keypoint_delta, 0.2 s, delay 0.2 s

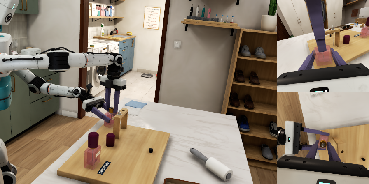R -94 485 1259, 0 100 0, 86 0 -51, 38. L -85 533 1254, 79 29 -55, -57 0 -82, 66. Camera 603, 3 29 96, 100 -9 0

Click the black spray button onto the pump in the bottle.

R500463500503500493501499507 L500500500508500511492500488
